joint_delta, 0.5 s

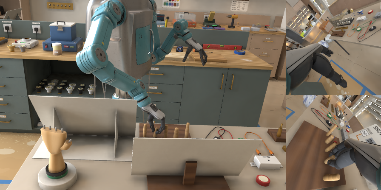R joints 32 64 -89 116 -8 -54 98, 319 -293 50, 0 0 -100, 100 -7 0, 7, tips 16 36 124, 24 60 126, 6 57 125. L joints 10 6 -15 141 -3 -112 15, 370 176 278, 0 0 -100, -100 0 0, 96, tips 15 12 123, 21 -106 124, 4 -106 125. Torso joints 449. Base. Camera 645 -1321 686, -33 86 -39, 92 38 5

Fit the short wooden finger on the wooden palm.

R526571538599580432497493t500509497i499494498m500496498
